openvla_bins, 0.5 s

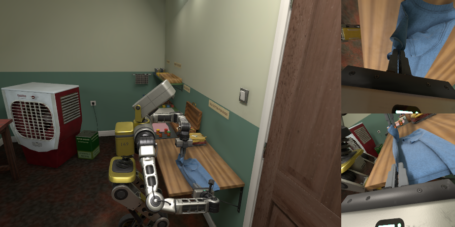R 146 422 1211, -30 -13 94, 94 10 32, 4. L 82 290 1423, -7 96 25, 97 1 24, 5. Base. Camera 1570, 3 -95 -31

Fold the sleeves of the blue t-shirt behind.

137 130 131 110 115 185 15 148 140 139 121 147 158 14 128 128 128
